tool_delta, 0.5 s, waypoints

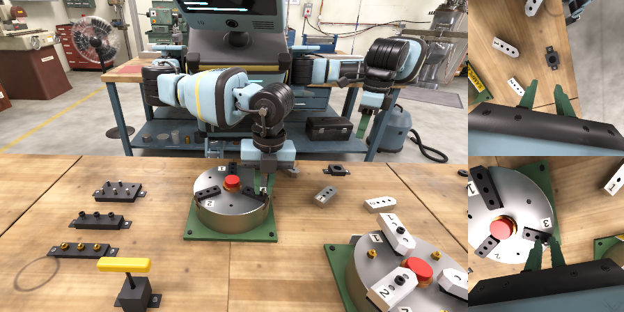R 75 369 436, 0 100 1, 100 0 -2, 17. L 374 309 624, 0 100 0, 52 0 86, 34. Base. Camera 480, 1 54 84, 100 -2 0

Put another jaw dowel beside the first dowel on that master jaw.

R520427481500500501507 L501500499501499501500 B500500500
